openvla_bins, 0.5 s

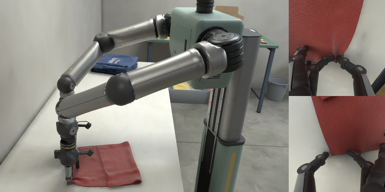R -340 237 1381, -5 91 41, 10 41 -90, 48, tips 0 -31 145, 23 103 129, 0 35 148, -23 102 129. L -298 330 1196, -5 91 40, 12 40 -91, 1, tips 0 7 144, 23 -79 145, 0 -12 146, -23 -78 145. Base. Camera 1625, 5 -91 -41

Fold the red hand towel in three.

129 130 125 128 128 128 68 128 132 128 128 127 130 128 121 126 128 127 129 128 128 128 128 128 128 0 128 128 128 128 128 128 128 128 128 128 128 128 128 128 128
